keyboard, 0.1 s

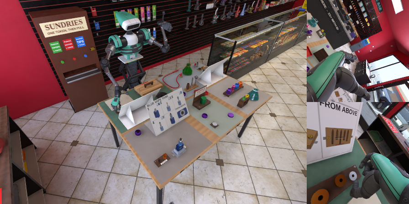R -385 1116 1199, 0 100 1, -34 0 -94, 23, tips 17 20 106, 17 74 107, 6 44 74, -10 40 66, -22 39 59. L 112 449 1716, -32 -14 -94, -92 -18 34, 96, tips 15 12 123, 21 -106 124, 4 -106 125, -13 -107 122, -28 -104 102. Base. Camera 1136, -1 65 76, 100 2 0

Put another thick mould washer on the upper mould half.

R> f4 s1 x1
